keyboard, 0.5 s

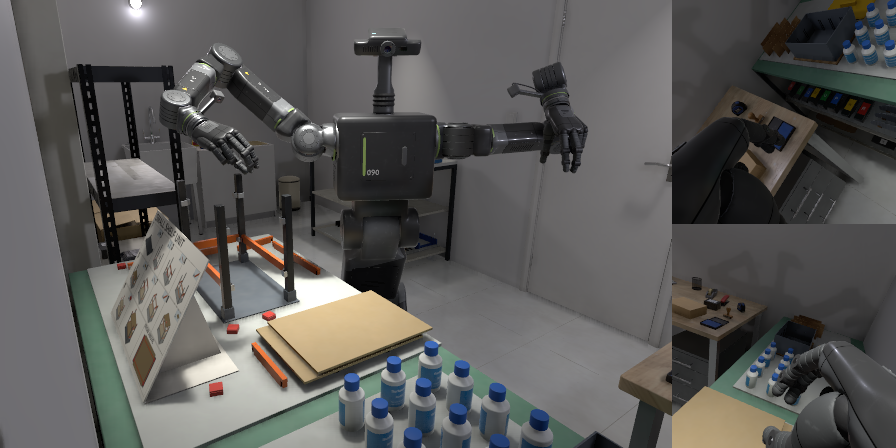R -203 187 1028, 54 84 5, 56 -31 -77, 29, tips 15 25 124, 24 68 125, 6 69 125, -10 40 66, -21 39 59. L 537 191 1100, 0 100 0, -9 0 100, 96, tips 15 12 123, 23 -106 124, 6 -106 125, -10 -40 66, -21 -38 60. Base. Camera 598, 0 30 95, 100 0 0

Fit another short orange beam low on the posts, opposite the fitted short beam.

R> x1 B 0 1 -14.5
